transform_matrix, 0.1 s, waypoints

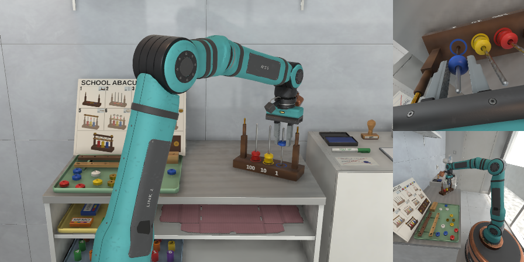R 730 -304 116, 0 0 -100, 26 96 0, 28. Camera -659 -412 599, 91 27 -31, 28 -96 0
matrix: -0.964 0.264 -0.003 0.730 0.264 0.964 0.000 -0.304 0.003 -0.001 -1.000 0.116; gripper: 0.028

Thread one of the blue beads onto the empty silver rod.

matrix: -0.965 0.264 0.001 0.731 0.264 0.965 0.004 -0.304 0.000 0.004 -1.000 0.110; gripper: 0.038
